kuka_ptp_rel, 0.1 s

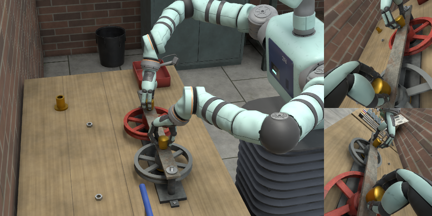R joints 84 64 -74 106 106 -54 10, 514 -110 114, 0 -1 -100, 46 89 -1, 24, tips 12 22 104, 19 58 105, 3 58 105. L joints 87 65 -78 114 82 -59 58, 514 111 114, -1 1 -100, -80 60 1, 24, tips 12 -21 104, 19 -58 106, 3 -57 105. Torso joints 216. Base. Camera 760 1247 970, -18 -83 -53, -98 21 0

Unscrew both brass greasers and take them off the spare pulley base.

R: PTP_REL {A1 -0.36, A2 -3.15, A3 1.95, A4 -5.73, A5 9.43, A6 -8.71, A7 -12.26}
R: GRIP(9.2)
R: SET_thumb({thumb_x 0.4, thumb_y -1.3, thumb_z 1.1})
R: SET_index({index_x -0.8, index_y 0.4, index_z 1.2})
R: SET_middle({middle_x 0.1, middle_y 1.0, middle_z 1.1})
L: PTP_REL {A1 1.97, A2 -2.54, A3 -1.72, A4 1.25, A5 -0.64, A6 -10.08, A7 18.43}
L: GRIP(9.9)
